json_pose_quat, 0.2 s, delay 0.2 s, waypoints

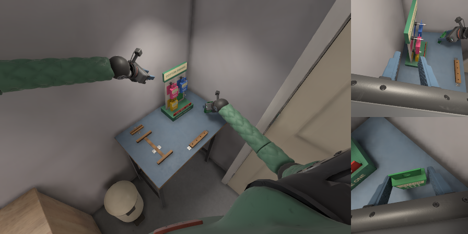R 805 -583 844, 69 -13 -71, -18 -98 0, 69. L 828 -179 1208, 44 -65 -61, -89 -37 -25, 36. Base. Head -23 49. Camera 138 -35 1693, 60 -25 -76, -39 -92 0
{"right": {"position": [0.805, -0.583, 0.844], "rotation": [0.033, 0.922, -0.086, 0.377], "gripper": 0.069}, "left": {"position": [0.828, -0.179, 1.208], "rotation": [0.140, 0.715, -0.544, 0.416], "gripper": 0.036}, "base": [0.000, 0.000, 0.000], "head": [-0.396, 0.858]}

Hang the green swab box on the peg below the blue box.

{"right": {"gripper": 0.066}, "left": {"position": [0.827, -0.179, 1.208], "rotation": [0.140, 0.715, -0.544, 0.415]}, "base": [0.000, 0.000, 0.001]}
